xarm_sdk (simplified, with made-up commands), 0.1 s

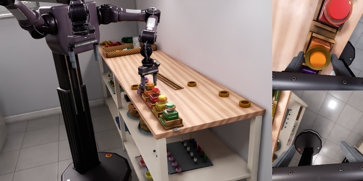R 464 -217 360, 0 0 -100, 0 -100 0, 110. L 420 214 99, 0 0 -100, -26 -97 0, 66. Base. Camera 1423 -830 639, -68 63 -36, 71 70 -10
right.set_servo_cartesian([463.9, -216.9, 359.8, 180.0, 0.1, 0.0])
right.set_gripper_position(850)
left.set_servo_cartesian([419.9, 214.4, 98.8, 179.9, 0.2, -15.2])
left.set_gripper_position(509)
base.move(0.0, 0.0, 0.0)

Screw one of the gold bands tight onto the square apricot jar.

right.set_servo_cartesian([463.9, -216.8, 359.9, 179.9, 0.1, 0.0])
left.set_servo_cartesian([419.9, 214.5, 98.8, 179.9, 0.2, -15.7])
left.set_gripper_position(200)
base.move(0.0, -0.1, 0.0)
